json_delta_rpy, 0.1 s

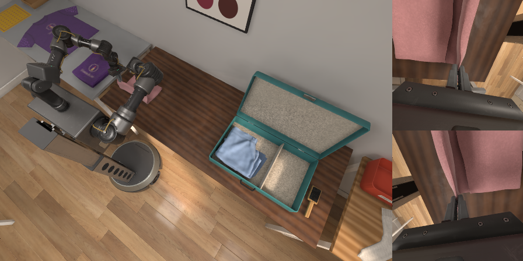R 477 -34 120, -19 8 -98, 98 -5 -20, 4. L 484 202 120, -20 -5 -98, -98 8 20, 4. Base. Camera 6 -833 1261, 33 23 -92, 51 -86 -3

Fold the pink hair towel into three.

{"right": {"position": {"x": 12.2, "y": -1.5, "z": -1.9}, "rotation": {"roll": 0.0, "pitch": 0.9, "yaw": 0.0}, "grip": 0.02}, "left": {"position": {"x": 11.3, "y": -1.4, "z": -2.0}, "rotation": {"roll": 0.5, "pitch": 0.6, "yaw": 0.0}, "grip": 0.01}}
